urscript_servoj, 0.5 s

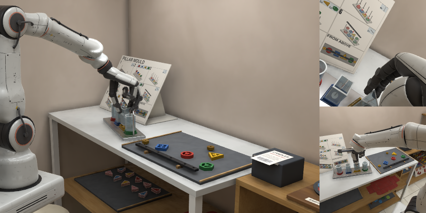R joints 2 -4 118 -49 46 48, 591 -84 902, 3 -3 -100, 79 -62 4, 23, tips 21 42 177, 34 85 179, 9 89 178, -14 60 80, -31 60 72. Torso joints 340. Base. Camera -880 -1125 1350, 84 49 -24, 51 -86 0
servoj([0.0264, -0.0731, 2.0540, -0.8576, 0.7996, 0.8415])
rq_move(211)
set_thumb([0.021, 0.042, 0.177])
set_index([0.034, 0.085, 0.179])
set_middle([0.009, 0.089, 0.178])
set_ring([-0.014, 0.060, 0.080])
set_little([-0.031, 0.060, 0.072])
set_torso([0.340])
set_base([0.000, 0.000, 0.0000])

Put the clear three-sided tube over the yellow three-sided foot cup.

servoj([0.0077, -0.0700, 2.0772, -0.9193, 0.7852, 0.9183])
rq_move(239)
set_thumb([0.022, 0.053, 0.174])
set_index([0.033, 0.078, 0.176])
set_middle([0.009, 0.084, 0.176])
set_ring([-0.014, 0.060, 0.079])
set_base([0.000, 0.000, -0.0001])
